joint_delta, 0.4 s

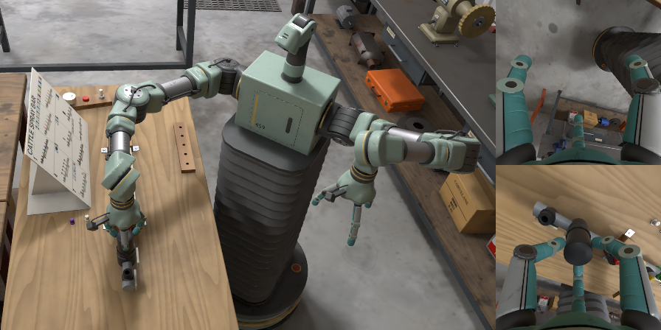R joints 99 23 -101 62 -113 105 -34, 627 -187 1021, 0 0 -100, -78 -63 0, 46, tips 0 -31 147, 27 16 147, -27 15 147. L joints 143 59 -115 111 -103 126 -85, 380 327 1214, 0 0 -100, 0 -100 0, 142, tips 0 82 147, 71 -41 147, -71 -41 147. Torso joints 397. Base. Camera 1261 363 2154, -67 -25 -70, -46 88 13

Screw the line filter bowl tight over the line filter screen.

R500501501501499500503478t500518494i482490493m520488492 L500500500501500500500500 B500500500
